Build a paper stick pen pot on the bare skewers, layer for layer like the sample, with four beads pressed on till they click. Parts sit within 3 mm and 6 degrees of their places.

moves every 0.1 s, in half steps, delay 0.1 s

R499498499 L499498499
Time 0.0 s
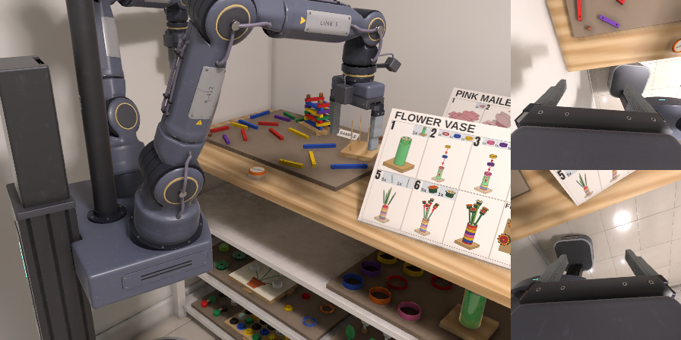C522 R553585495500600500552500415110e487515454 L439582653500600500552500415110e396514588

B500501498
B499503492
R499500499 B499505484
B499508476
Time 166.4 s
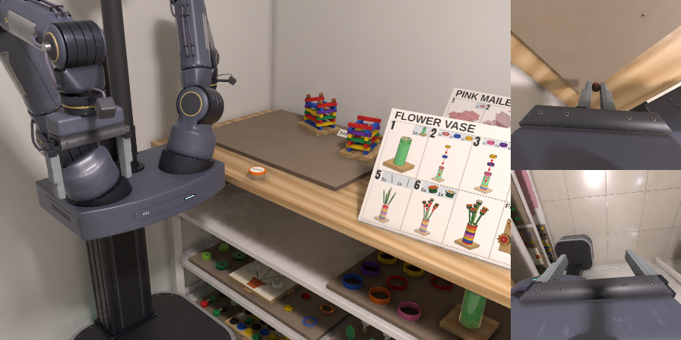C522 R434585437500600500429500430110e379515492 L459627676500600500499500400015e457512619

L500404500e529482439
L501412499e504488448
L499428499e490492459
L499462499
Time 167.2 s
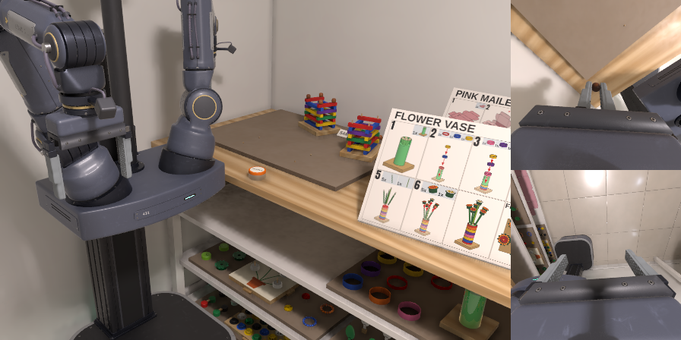C522 R434585437500600500429500430110e379515492 L460605676500600500499500400015e460509608

hold
hold
L499502501
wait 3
B503500500
B513500500
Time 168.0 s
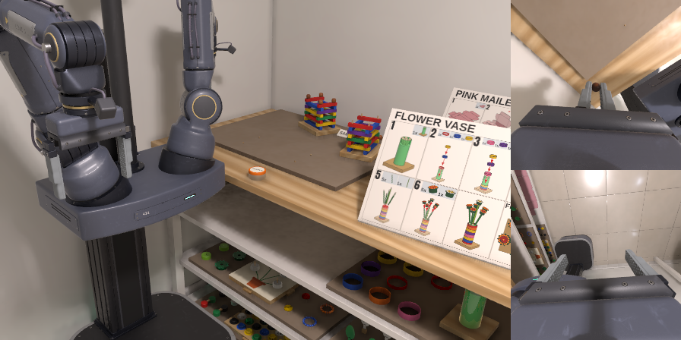C522 R434585437500600500429500430110e379515491 L459605676500600500499500400015e460509608

B528500499
L504498496 B543501499
B552501499
B555501499
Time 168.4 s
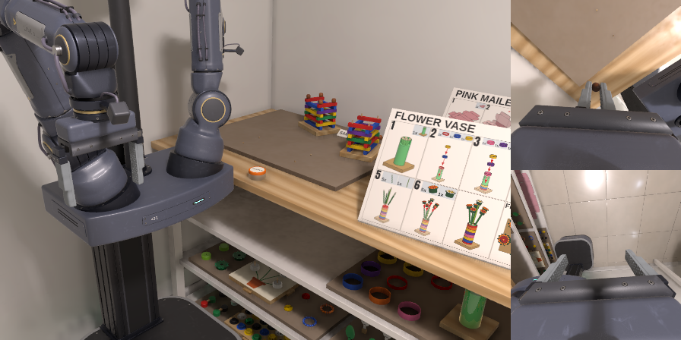C522 R445585426500600500429500430110e391515480 L471605665500600500499500400015e471509596

B553500499
B543500500
B530500500
hold
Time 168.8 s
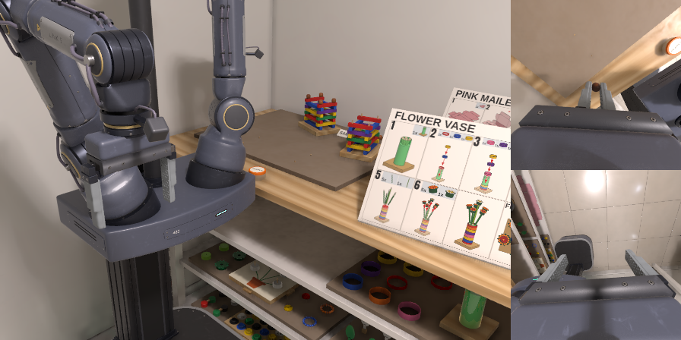C522 R458585412500600500429500430110e403515467 L485605651500600500499500400015e485509583

hold
hold
hold
hold
